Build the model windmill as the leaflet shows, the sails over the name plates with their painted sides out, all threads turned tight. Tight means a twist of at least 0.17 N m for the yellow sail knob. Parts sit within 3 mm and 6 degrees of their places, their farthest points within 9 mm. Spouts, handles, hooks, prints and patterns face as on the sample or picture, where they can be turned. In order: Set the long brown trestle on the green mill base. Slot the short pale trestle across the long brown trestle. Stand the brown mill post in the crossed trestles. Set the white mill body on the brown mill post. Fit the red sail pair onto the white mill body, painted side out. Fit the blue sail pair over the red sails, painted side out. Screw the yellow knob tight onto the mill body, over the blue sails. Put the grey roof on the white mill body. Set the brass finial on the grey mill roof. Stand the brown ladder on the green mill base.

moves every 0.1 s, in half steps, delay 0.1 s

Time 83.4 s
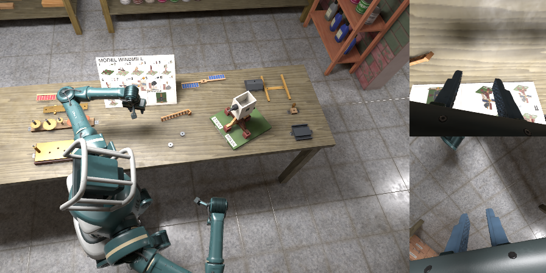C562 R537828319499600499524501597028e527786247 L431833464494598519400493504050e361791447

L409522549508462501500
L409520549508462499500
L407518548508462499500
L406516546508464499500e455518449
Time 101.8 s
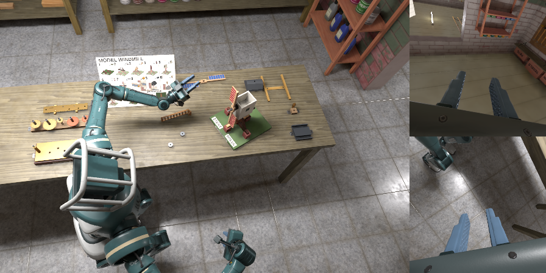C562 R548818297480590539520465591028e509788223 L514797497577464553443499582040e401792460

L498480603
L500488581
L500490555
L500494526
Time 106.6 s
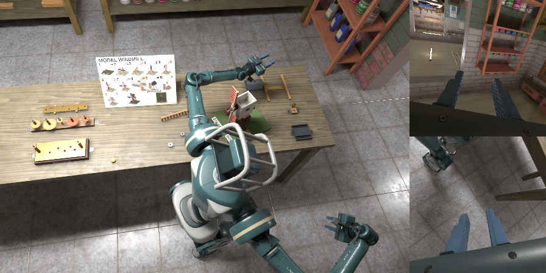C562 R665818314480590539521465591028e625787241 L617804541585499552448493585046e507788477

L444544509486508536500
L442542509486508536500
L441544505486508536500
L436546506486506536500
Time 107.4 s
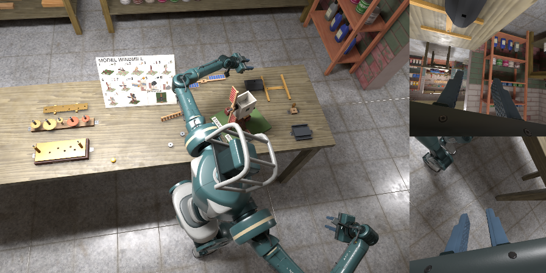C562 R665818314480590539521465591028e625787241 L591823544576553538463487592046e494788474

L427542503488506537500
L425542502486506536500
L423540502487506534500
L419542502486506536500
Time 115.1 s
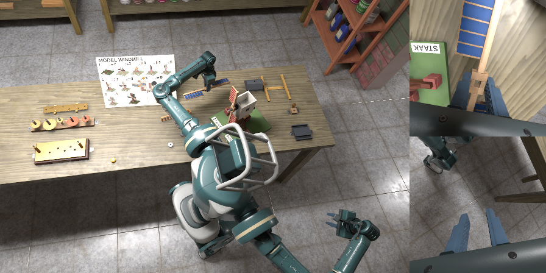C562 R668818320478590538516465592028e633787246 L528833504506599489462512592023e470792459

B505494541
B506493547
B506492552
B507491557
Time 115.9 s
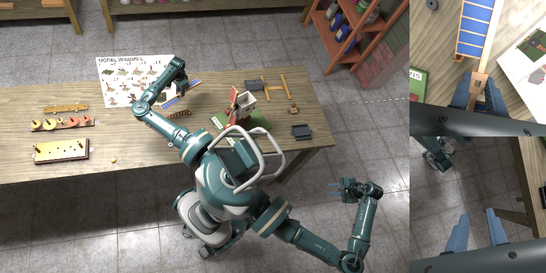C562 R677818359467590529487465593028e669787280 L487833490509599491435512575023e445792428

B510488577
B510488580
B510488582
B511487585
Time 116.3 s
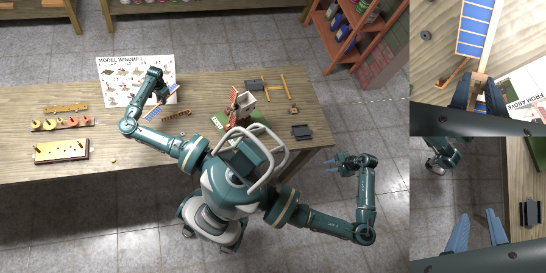C562 R677818385462590522469465588028e683787302 L465833476511599493422512561023e437792409

L500500500 B511487585
B511487586
B511487587
B511487586
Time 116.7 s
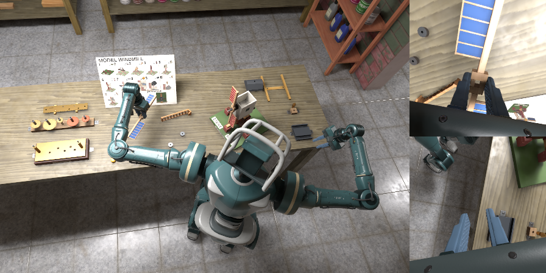C562 R667818420457590510445465576028e697787347 L438833447512599497408512536023e430792372

B511487586
B511487585
B510488583
B510488580
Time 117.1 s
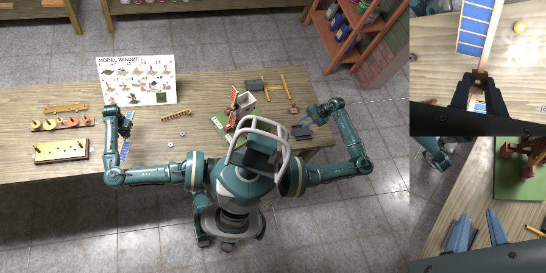C562 R651818448456590499427465559028e698787385 L422833416513599500401512511023e434792341

B510488578
B510488575
B509489572
B508490567
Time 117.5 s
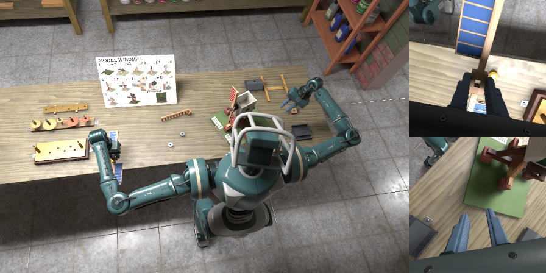C562 R630818469458590489416465541028e691787418 L415833386512599503401512489023e443792316

B508491563
B507491558
B506492553
B506493548
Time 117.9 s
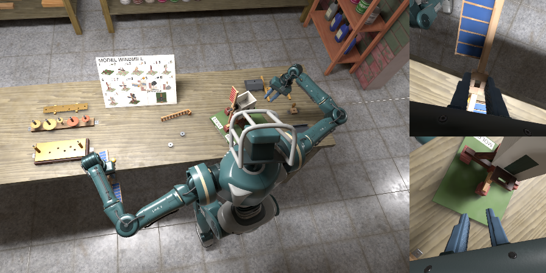C562 R611818482460590482410465525028e681787442 L414833361512599505405512471023e454792298

B505494542
B504494537
B504495530
B503496523
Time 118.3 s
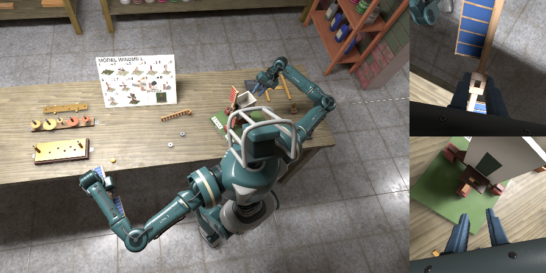C562 R596818489463590477407465514028e672787456 L416833344511599506409512460023e463792288

B502497517
B501498511
hold
hold
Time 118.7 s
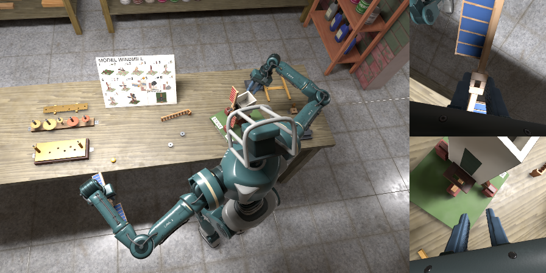C562 R591818491464590475407465510028e669787460 L418833339511599507411512456023e466792285

hold
hold
hold
L513498510503500496500
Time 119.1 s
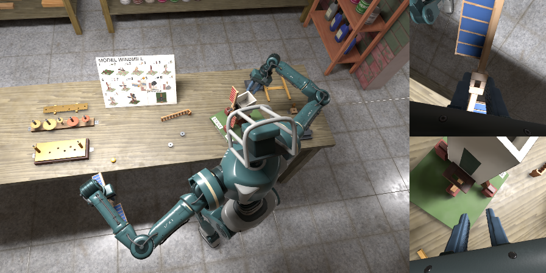C562 R591818491464590475407465510028e669787460 L418833339511599507411512456023e465792285

L529494523505500493500
L552490543508498485500
L570488557511498479500
L584484570514498476500
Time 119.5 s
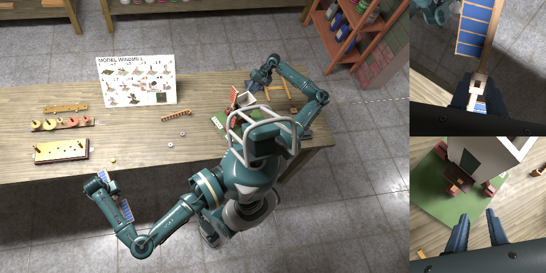C562 R591818491464590475407465510028e669787460 L426832345518598511413521456023e466791285

L590482573514498474500
L592482575516498474500
L590484575516498474500e492504511
L592482575516498474500e490504511
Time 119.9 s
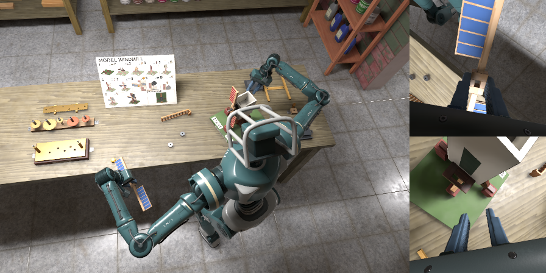C562 R591818491464590475407465510028e669787460 L447828363537590523420543458023e464791287

L590480575516498474500e488500514
L590482575516498474500
L590482575516498474500
L590480575516498474500
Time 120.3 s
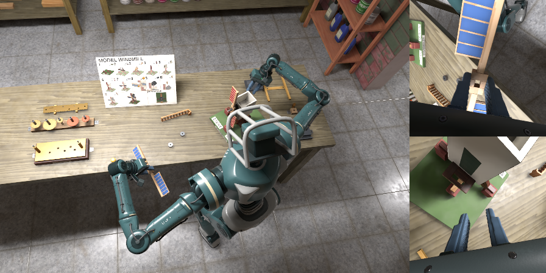C562 R591818491464590475407465510028e669787460 L464825376551580532429560463023e462791289

L589480577516498474500
L589480577516498472500
L588480574516498474500
L588480574516496474500
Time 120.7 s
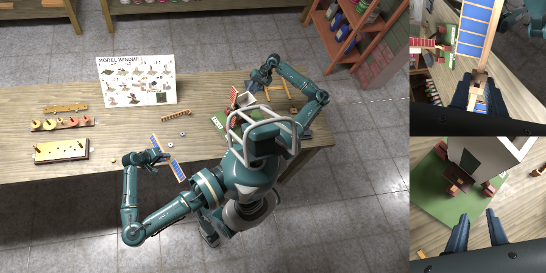C562 R591818491464590475407465510028e669787460 L483820392564565540442576470023e457789295

L590478575516496474500
L588478574516496474500
Re500502500 L588478574516498474500e469486568
L587478576516498474500e469484582
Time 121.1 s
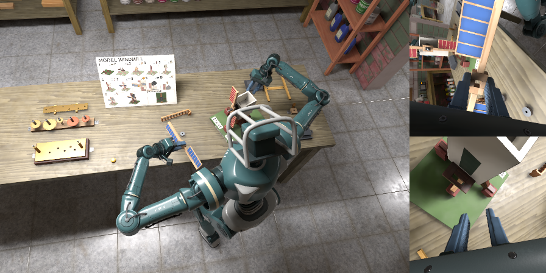C562 R591818491464590476407465510028e669788460 L505815410575545548460589479023e450786310

L585480576516496474500e470502586
Re500500500 L586480574516496474500e476526591
Re500496500 L586478574518496474500e483548597
L586478574518496474500e492568602
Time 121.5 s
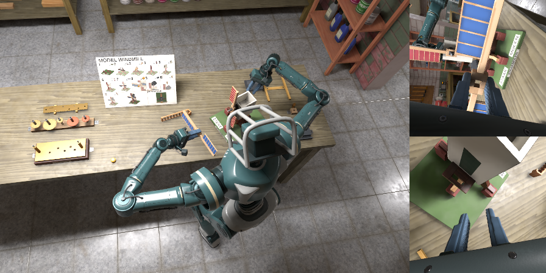C562 R591818491464590475407465510028e669788460 L521811423581527553476596488023e446787324

L586478574516498474500e503580608
L580480569514498478500e515582601
L577482567513496480500e525580597
L568486557510496485500e527556585
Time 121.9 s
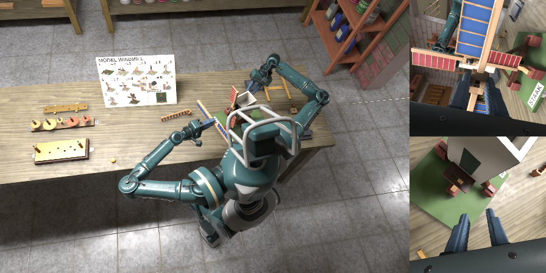C562 R591818491464590475407465510028e669787460 L538807438583507555493600498023e446802346

L559492548507498491500e524528577
L543496533e517506557
L527498520502498498500e511496536
L513500510e505496517
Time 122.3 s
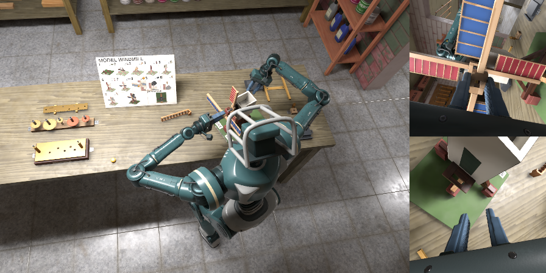C562 R591819491464590475407465510028e669788460 L550805446583499556499600502023e451810362

Le501496506
hold
hold
L504498503
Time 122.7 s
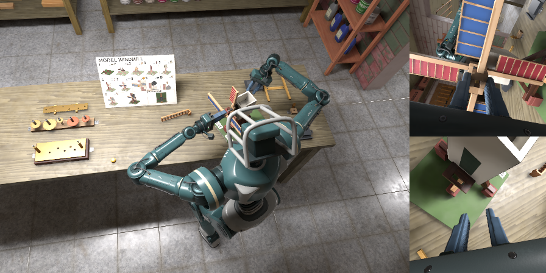C562 R591819491464590475407465510028e669787460 L551806447582499557500600502023e452809364

L509498507
L516500513500502500500
L522500516
L520500515
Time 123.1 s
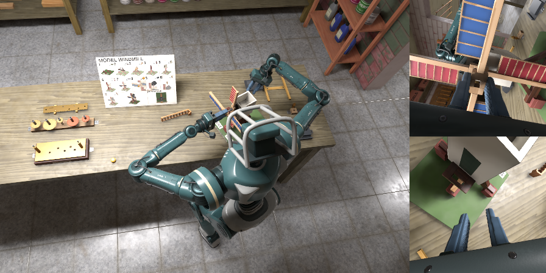C562 R591818491464590475407465510028e669787460 L554805449583499556500600502023e453809368

L515500510500500502500
L513498508
L513500508
L513500508
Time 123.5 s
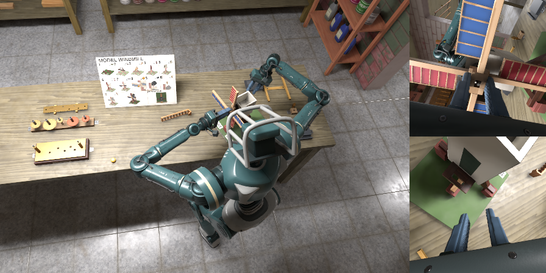C562 R591818491464590475407465510028e669787460 L557805452583500556499600502023e455806372

L509500507
hold
hold
hold
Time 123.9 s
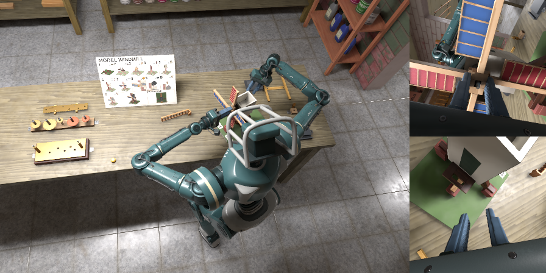C562 R591818491464590475407465510028e669787460 L558805453583500556499600502023e455806374

hold
L502500500
L504500503
L506500503
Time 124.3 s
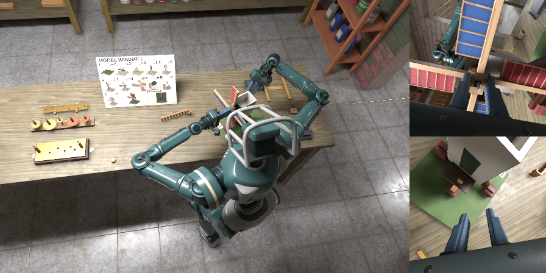C562 R591818491464590475407465510028e669787460 L558805453583499556499600502023e455806374

L506500503500500500517
L504500503
hold
hold
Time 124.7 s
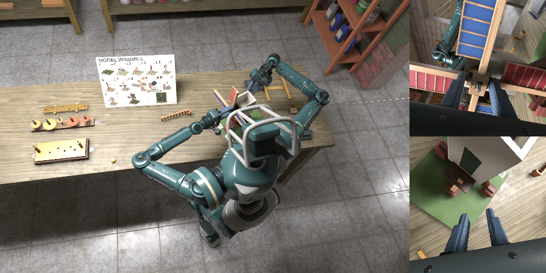C562 R591818491464590475407465510028e669787460 L559805453583499556499600502040e456806375

L498500500
L493500495
L482500487
L467500477
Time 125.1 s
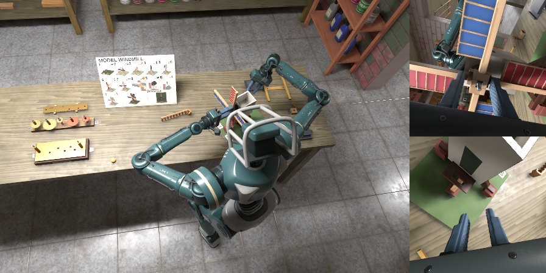C562 R591818491464590475407465510028e669787460 L557805452583500556499600502040e455806373

L456498469
L460498471
L473500480
L487500490
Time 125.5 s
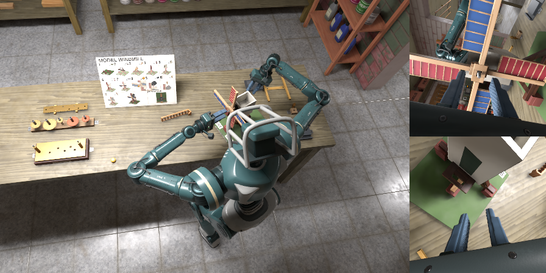C562 R591818491464590475407465510028e669787460 L550805447583500556499600502040e452808365

hold
hold
L500500502
hold
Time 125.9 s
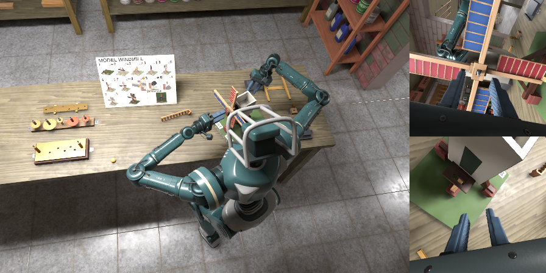C562 R591818491464590475407465510028e669787460 L549805446583500556499600502040e451809362

hold
hold
hold
L486506496498498502515
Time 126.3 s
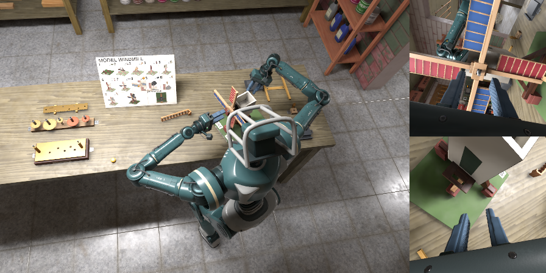C562 R591818491464590475407465510028e669787460 L549805446583500556499600502040e451809362

L469512491493496505500
L440522485484494512500
L419530477477492517500
L403534473475492520500
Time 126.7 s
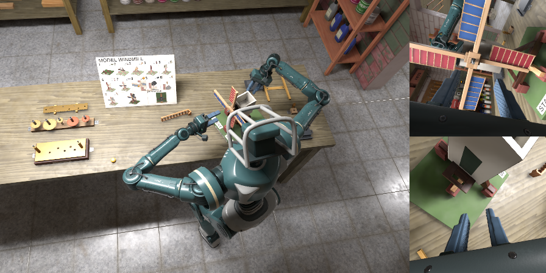C562 R591818491464590475407465510028e669787460 L537809443580512559491599492055e447802352

L397538472475490520500e484440423
L395538472475490520500
L395538472472490522500
L397538472472490522500
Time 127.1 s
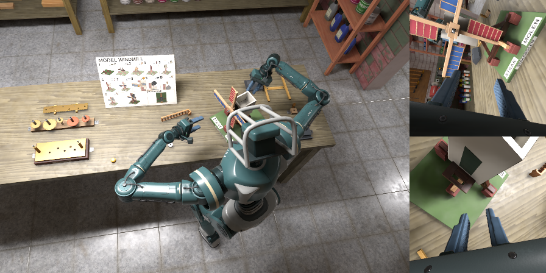C562 R591818491464590475407465510028e669787460 L515817437572535560478593472055e444791337

L395538470472490522500
L396538468472490522500
L391538469472490522500e506480464
L393538469474490522500e506482477
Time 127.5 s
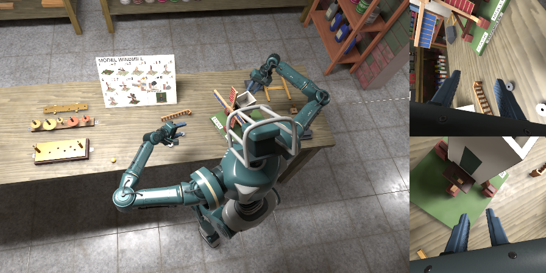C562 R591818491464590475407465510028e669787460 L493825430560557556467581452055e445787327

L393536469474490522500e503488478
L396536468472490522500e502494486
L394536467472490522500e503490496
L394538467472490522500e500492500
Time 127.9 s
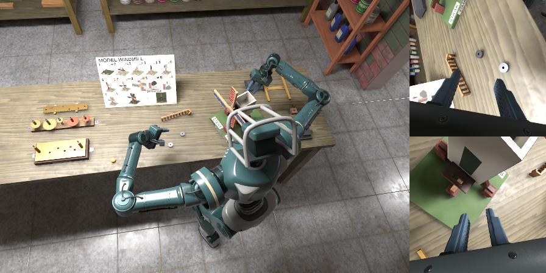C562 R591818491464590476407465510028e669787460 L473832424547574548461567437055e446785324

L393532469474490522500e499496506
L394532467475490520500e498492510
L394536465473490520500e498492516
L394532467472490522500
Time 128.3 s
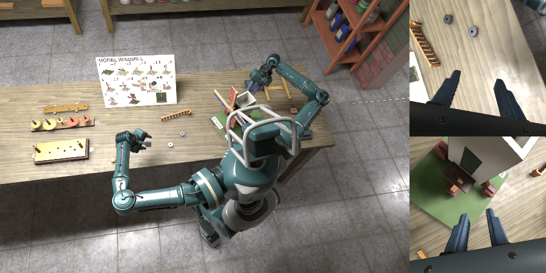C562 R591818491464590475407465510028e669787460 L447841416530589534457544421055e445783325

L394532465472490524500
L394532465474490522500
L392532465474490522500
L392532465474490522500e495494544
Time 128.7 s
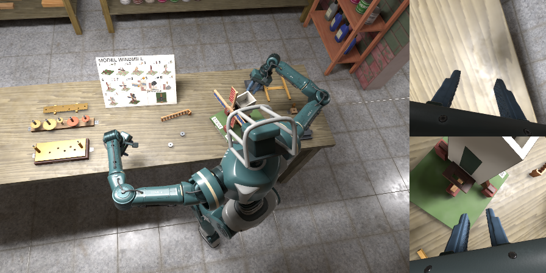C562 R591818491464590475407465510028e669787460 L426847410515597519458523412055e445783330

L400528468475490520500
L421520476479494517500
L448516482486496512500
L475508492
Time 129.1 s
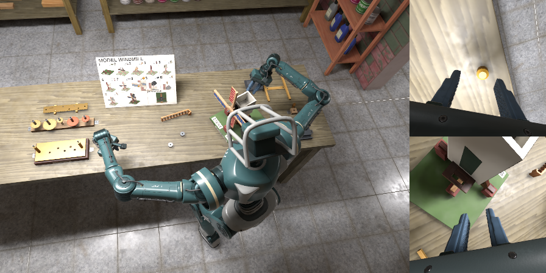C562 R591818491464590475407465510028e669787460 L407852403501600502462502408055e444783340

L492502499
L500500502
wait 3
L500500502
hold
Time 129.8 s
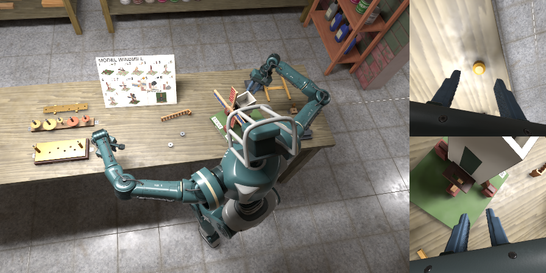C562 R591818491464590475407465510028e669787460 L406853403500600501462501407055e444783340

hold
hold
L502508500
L502520498
L501536496498500502500
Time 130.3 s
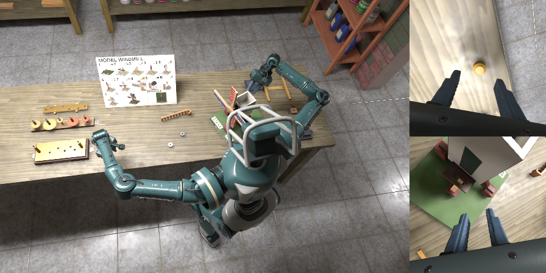C562 R591818491464590475407465510028e669787460 L406854403500600502462501407055e444783340

L501548494
L500550498
L500542500
L500528500
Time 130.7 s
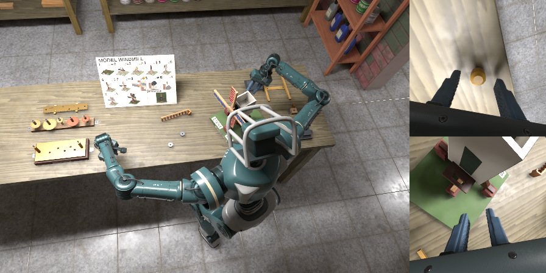C562 R591818491464590475407465510028e669787460 L406863402499600500462500407055e444787341

L500514498
L500506500
hold
hold
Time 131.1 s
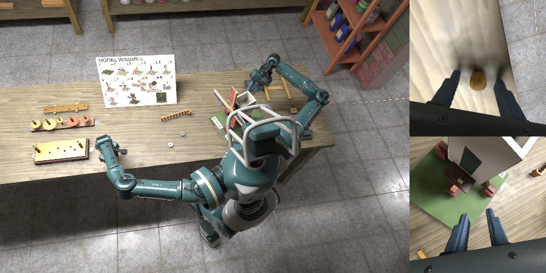C562 R591818491464590475407465510028e669787460 L406866402499600500462500407055e444788342

L500500500500498500460
L500500500500498500460
L500500500500500500460
L500500500500500500460
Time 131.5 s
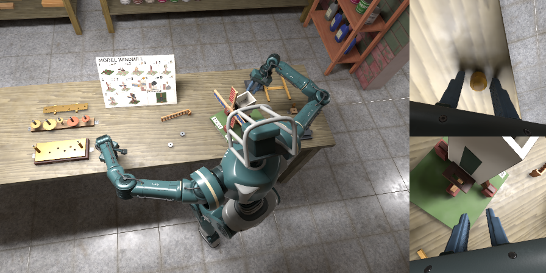C562 R591818491464590475407465510028e669787460 L406866402499600501463500407033e444788342

L500500500500500500467
hold
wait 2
L500490500
Re500502500 L502480500e501486496
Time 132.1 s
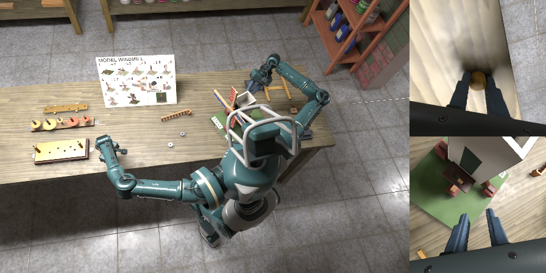C562 R591818491464590475407465510028e669787460 L406866402499600500463500407025e444788342

L510464502501498496500e502480490
L521454505501498492500e502480488
L541452510502494486500e499482492
L558454517501492480500
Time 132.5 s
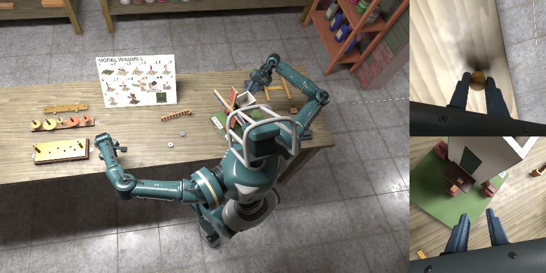C562 R591819491464590475407465510028e669788460 L409858403503600502464502407025e444784340

L578460522502488474500
L593466525503486470500
L599466528505486466500
L601466528506484464500
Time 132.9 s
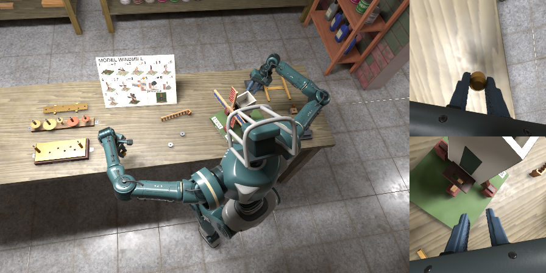C562 R591818491464590475407465510028e669787460 L424851407519598504472509404025e444783339

L603466528504484464500e501496494
L603468530503484466500e501496496
L602466532504484464500e501500496
L601466530506484464500
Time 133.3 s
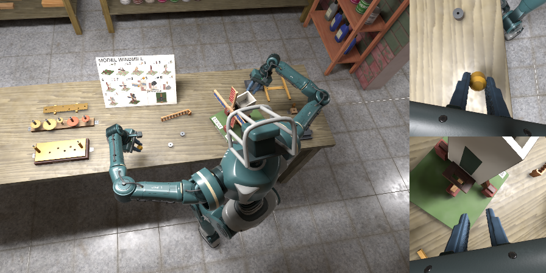C562 R591818491464590475407465510028e669788460 L446844413542590510487517402025e444782337

L601466530506484464500
L599464530505484466500
L599464530503486466500
L601464530504486464500e500504500
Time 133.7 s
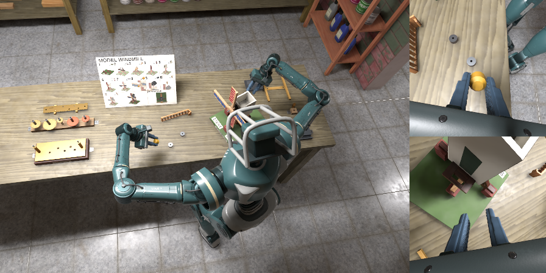C562 R591818491464590475407465510028e669788460 L467836420561576519503522403025e444784336

L600464532506484464500
L596464531505484466500
L597462529505484466500
L598462532504484464500
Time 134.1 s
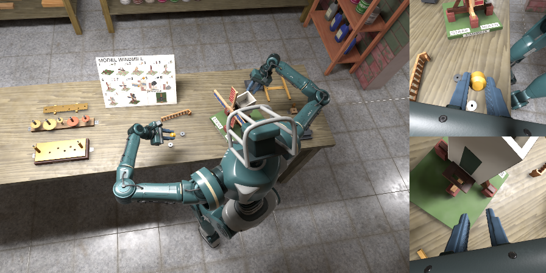C562 R591818491464590475407465510028e669788460 L488829426576558529520522404025e444786336

L596462531504484464500e500534510
L596462531505484466500e502550514
L594462531505484466500e505564519
L594462531505484466500e508566526
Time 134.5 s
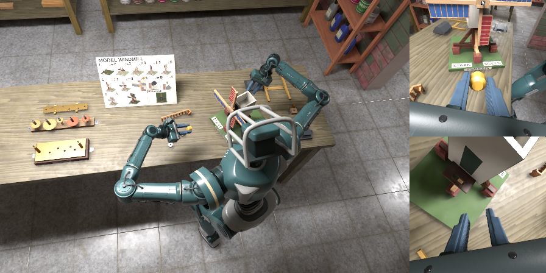C562 R591818491464590475407465510028e669788460 L512819433585534541537517409025e445796340

L592464531505484466500e513570532
L594462531505484466500e518572539
L588464530505484468500e521564546
L584468531504486472500
